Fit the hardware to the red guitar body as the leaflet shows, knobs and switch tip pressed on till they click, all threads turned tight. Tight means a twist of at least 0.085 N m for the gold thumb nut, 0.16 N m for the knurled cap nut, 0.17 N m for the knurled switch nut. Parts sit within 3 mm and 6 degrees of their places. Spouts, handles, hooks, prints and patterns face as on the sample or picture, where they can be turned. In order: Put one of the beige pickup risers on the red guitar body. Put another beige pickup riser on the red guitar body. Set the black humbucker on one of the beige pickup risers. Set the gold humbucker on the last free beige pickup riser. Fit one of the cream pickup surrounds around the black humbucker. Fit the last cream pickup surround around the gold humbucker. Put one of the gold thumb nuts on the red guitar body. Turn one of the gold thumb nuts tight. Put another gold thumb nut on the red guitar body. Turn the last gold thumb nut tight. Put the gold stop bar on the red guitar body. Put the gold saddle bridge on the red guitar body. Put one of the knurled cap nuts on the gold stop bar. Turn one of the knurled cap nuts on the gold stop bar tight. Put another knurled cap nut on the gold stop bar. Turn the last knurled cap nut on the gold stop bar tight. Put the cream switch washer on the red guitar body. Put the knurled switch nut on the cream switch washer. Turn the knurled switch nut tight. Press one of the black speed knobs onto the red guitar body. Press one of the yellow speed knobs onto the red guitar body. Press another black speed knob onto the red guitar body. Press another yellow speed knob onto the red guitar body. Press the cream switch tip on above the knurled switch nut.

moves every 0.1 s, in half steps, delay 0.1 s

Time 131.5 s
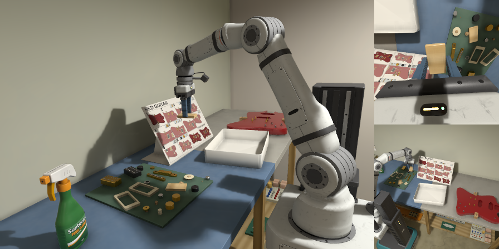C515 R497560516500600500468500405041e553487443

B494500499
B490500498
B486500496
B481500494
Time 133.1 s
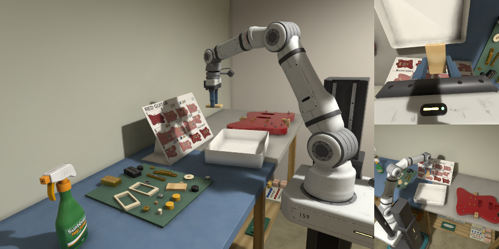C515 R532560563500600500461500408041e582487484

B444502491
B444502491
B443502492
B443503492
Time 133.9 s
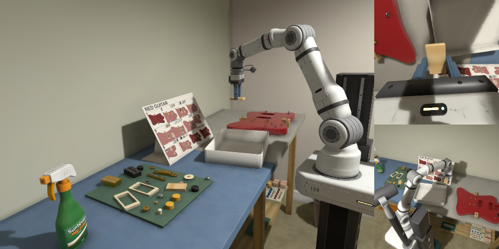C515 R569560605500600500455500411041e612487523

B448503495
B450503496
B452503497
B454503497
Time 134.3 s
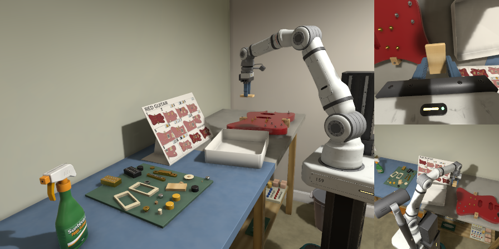C515 R586560623500600500452500412041e628487540

B457504498
B460504499
B464504501
B468504504
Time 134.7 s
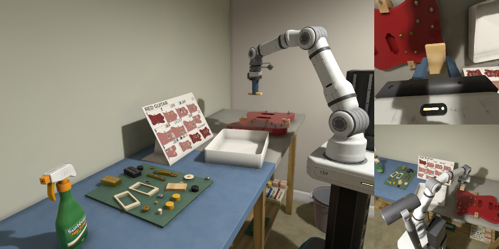C515 R602560638500600500449500414041e641487554

B471504505
B475504506
B479505506
B483505506
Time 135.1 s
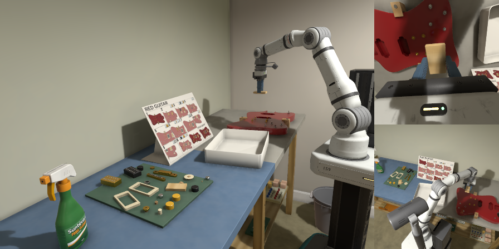C515 R611560647500600500448499414041e649487563

B487505505
B492505505
hold
hold
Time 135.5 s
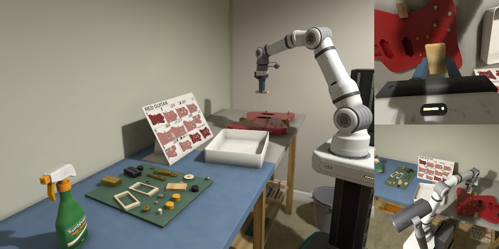C515 R614560650500600500448500414041e653487566

hold
hold
hold
R507504516 B500500500
R515510535
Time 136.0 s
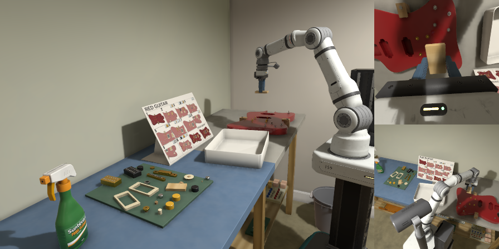C515 R613560649500600500448500414041e653487566

R522524559
R529540574
R534564582
R534582584
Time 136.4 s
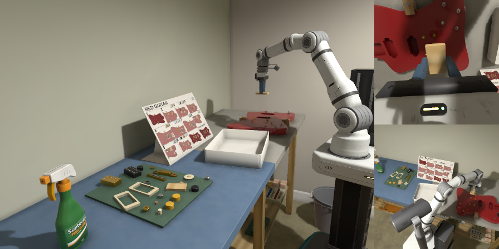C515 R617565659500600499448499414041e652492574

R532596580502502500500
R530598576
R527594564
R522584555
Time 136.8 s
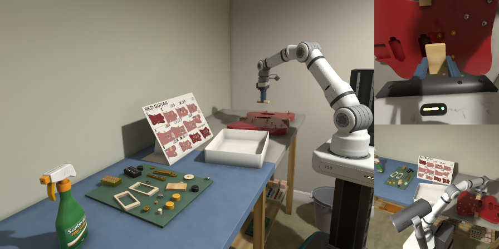C515 R624583676500600499448499415041e652504589

R515566535
R507548518
R500526506
hold
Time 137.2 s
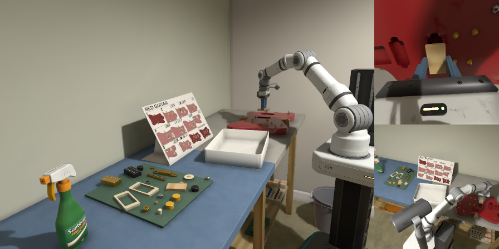C515 R628598684500600500448500415041e652513597

R500500500
hold
hold
hold
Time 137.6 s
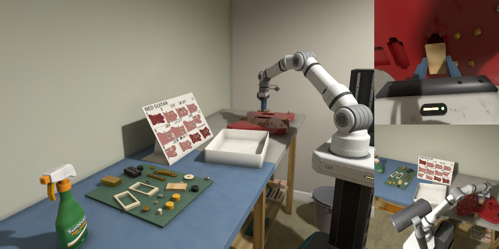C515 R628599684500600500448500415041e652514598

R500510500
R498520500
R498532500
R498536500
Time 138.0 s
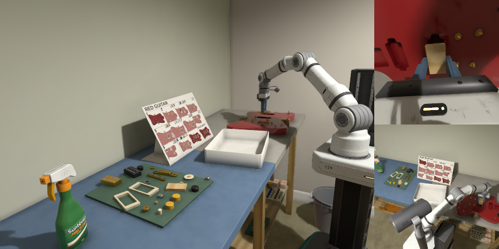C515 R628602684500600500448500415041e652515598

R500540500
R500540500
R500532500
R500522500
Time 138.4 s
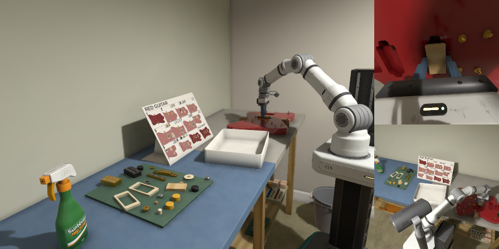C515 R628610684500600500448500415041e652517600

R500512500
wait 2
R500502498
R500500498500500500510
R500500498500500500506
hold
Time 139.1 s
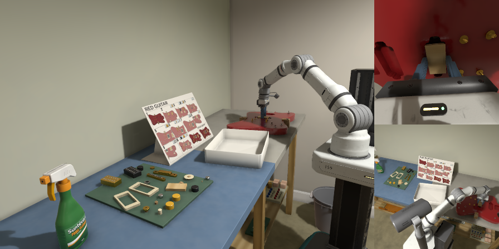C515 R628611684500600500448500415041e651518601

R500500500
hold
hold
hold
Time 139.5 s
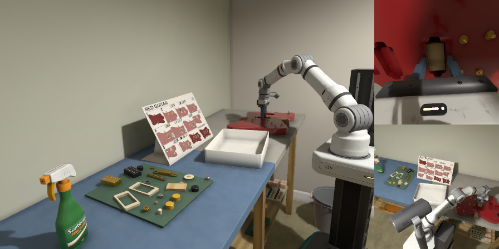C515 R628611684500600500448500415047e651518601

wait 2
R500480500
R498460496
R484442477500498500500
R466440452500496500500
R444446424500496500500
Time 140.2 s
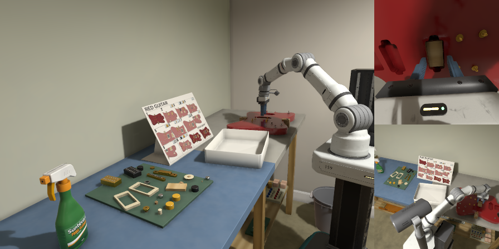C515 R627605683500600500448500415047e652515598

R431456405500496500500
R424468395500494498500
R422476393500494500503
R422480391498494500500
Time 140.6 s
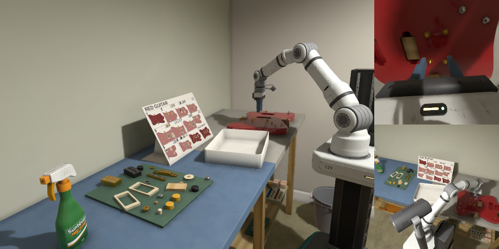C515 R614595665500600501451501413047e647502585

R424480391498494500500
R422484391498494500500
R422486391500494500500
R422488391500494500500
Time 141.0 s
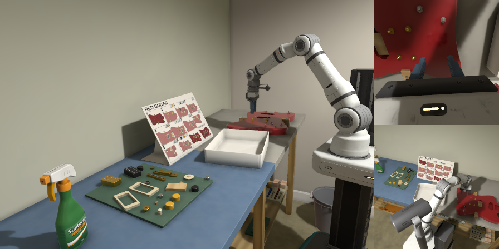C515 R598591643500600500455500411050e643493571

R422488391498494500500
R422490391498494500500
R422490393498494500500
R422492391500494502500
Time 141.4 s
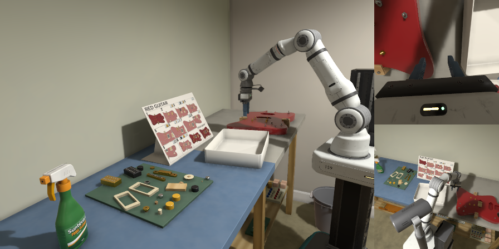C515 R582589621501600500458501409050e638489560

R422494391500494502500
R422494391498494500500
R422494391498494500500
R422498391498494500500
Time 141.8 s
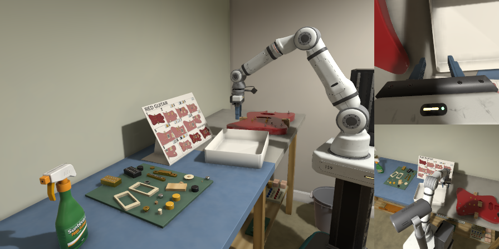C515 R565588599500600501462501407050e633487550

R422500391500494502500
R422502391500494500500
R422504393498494500500
R422506393498494500500
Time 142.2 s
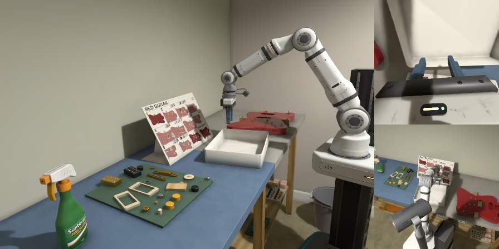C515 R549588577500600501466501406050e626489542

R422508393498494502500
R422512391500494502500
R422516391500494500500
R422520391498494500500
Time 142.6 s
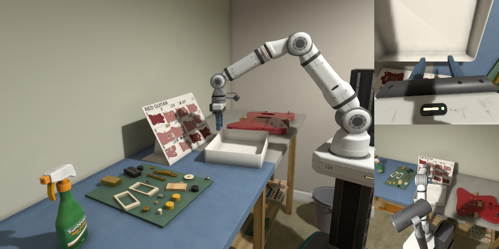C515 R533589555500600500470500405050e616494534

R424522393498494502500
R426528395500494502500
R426530395500494500500
R429534401
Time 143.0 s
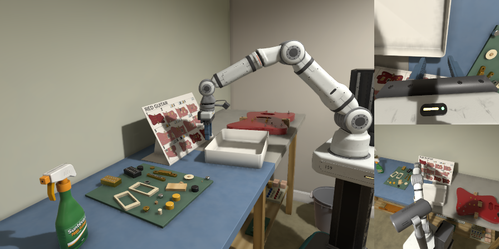C515 R517594533500600501474501403050e605503525

R436534412498496500500
R449530429498496502500
R462522449498496502500
R480512471
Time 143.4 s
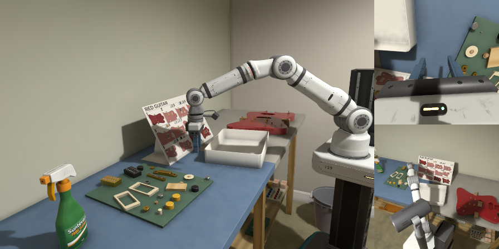C515 R504601515501600500477500403050e593516517

hold
hold
hold
hold
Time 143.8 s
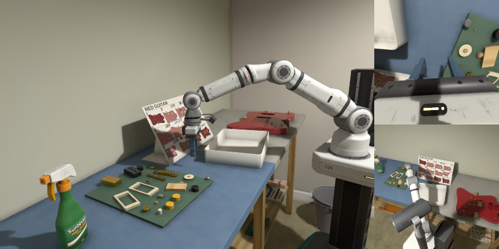C515 R502602511500600500478500402050e591519515

hold
B503500501
B511500504
B521500510
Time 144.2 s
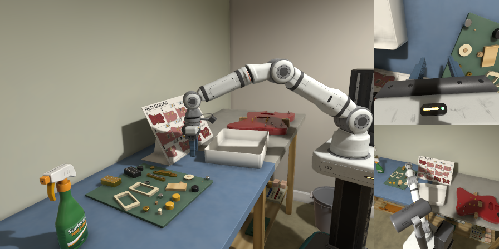C515 R501602511500600500478499402050e591519515

B531500516
B538501522
B541501525
R500500498 B540502525
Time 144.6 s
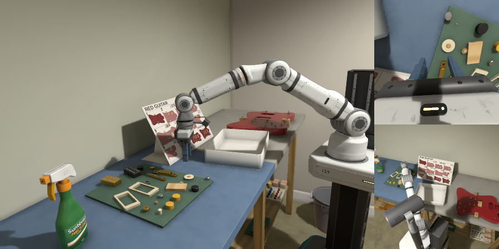C515 R492602496500600499481499402050e583519505

B534502521
B526503514
R500500504 B514504505
hold
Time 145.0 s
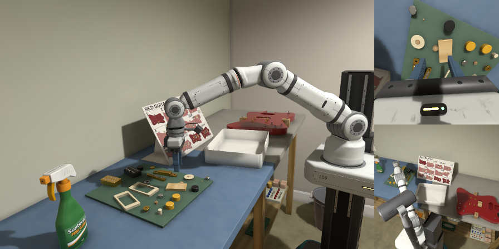C515 R484602476500600500487500401050e574519490

hold
hold
hold
hold
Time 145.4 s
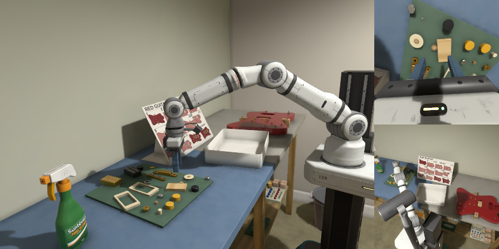C515 R484602476500600500486500401050e573519489

hold
hold
R500502498 B500500500
R496508494
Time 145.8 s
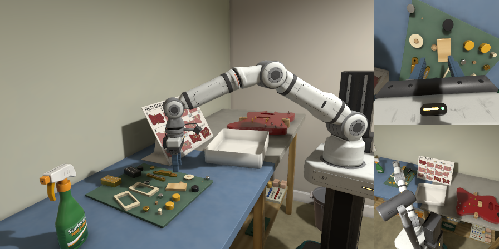C515 R484602476500600500486500401050e573519489

R491518487
R485528481
R480532477500502500500
R484532479
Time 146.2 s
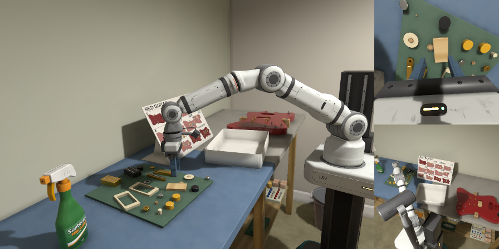C515 R482606474500600500486500401050e571522487

R489526485
R495514492
hold
hold
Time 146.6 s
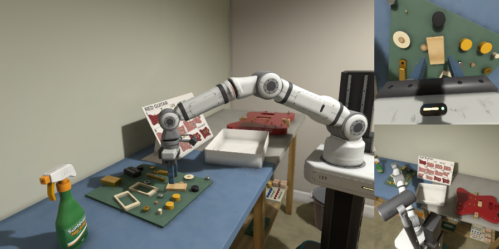C515 R480611471500600500486500401050e569528485

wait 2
R500516502
R500532502
R500538502
R500532500
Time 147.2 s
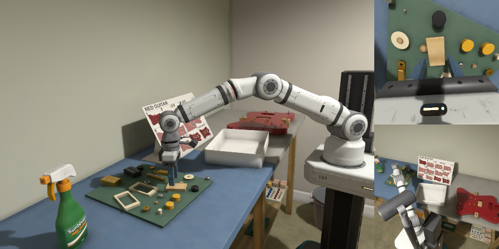C515 R480614471500600500486500401050e568529485

R500520500
hold
hold
hold
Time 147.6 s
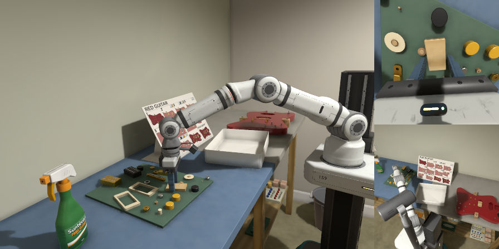C515 R480619471500600500486500401050e567531485

hold
R500498500500500500487
hold
hold
hold
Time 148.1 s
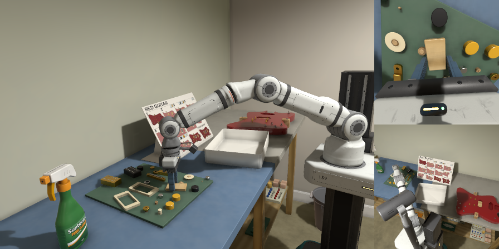C515 R480618471500600500486500401042e567530485

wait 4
R500482500
R502460504
R512438523500502500500
R525432546500504500500
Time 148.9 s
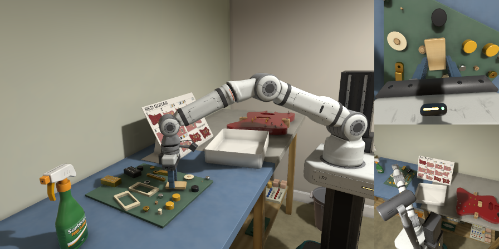C515 R480615471500600500486500401041e568529485

R542434575500504500500
R553444598500506500500
R558452610
R560458614502506498500
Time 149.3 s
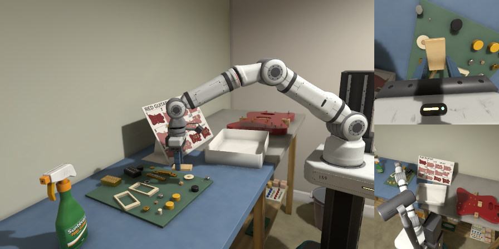C515 R487602485500600500483499402041e576514493

R560464614502506498500
R560468614500506500500
R560470616500506500500
R562470616
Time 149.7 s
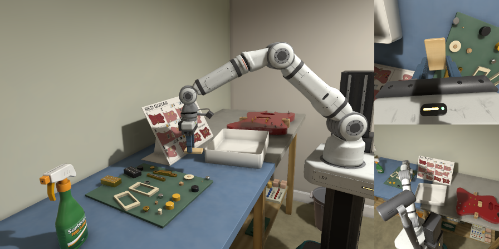C515 R500595508500600500479499402041e587502504

R560474616502504498500
R560476616502506500500
R560478616500506500500
R562480616500506500500
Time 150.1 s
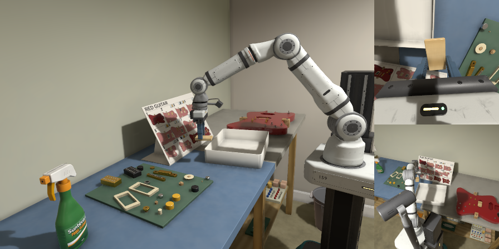C515 R512589532500600500475500403041e597494513

R563484618500506498500
R563488618502506498500
R563494618502506500500
R563498618502506500500
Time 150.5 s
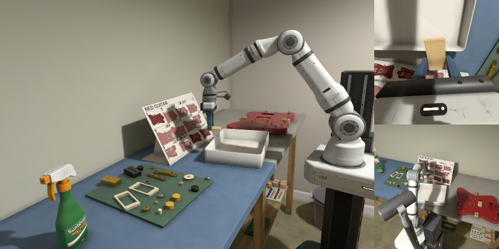C515 R525586556500600499471499404041e604491522

R563504618
R561506618500504498500
R561510618500506500500
R563510618502506500500
